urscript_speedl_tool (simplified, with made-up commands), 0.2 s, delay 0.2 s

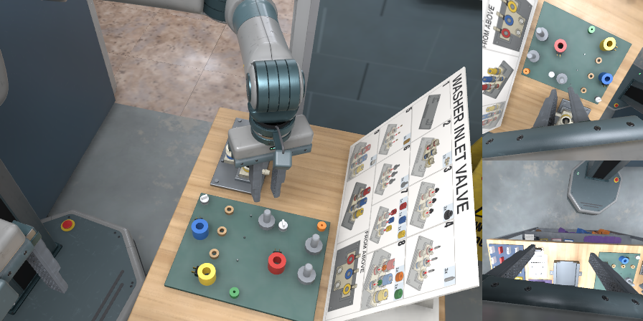R -256 538 172, 0 100 0, 36 0 93, 128. L 47 684 482, -1 100 0, -96 -1 -27, 27. Camera 776, 0 78 63, 100 0 0

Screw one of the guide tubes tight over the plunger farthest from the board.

right: speedl(in_tool([0.000, -0.002, 0.001, 0.00, 0.00, 0.00]), a=5)
right: rq_move(0)
left: speedl(in_tool([0.008, 0.008, 0.026, 0.03, 0.00, -0.13]), a=5)
left: rq_move(202)
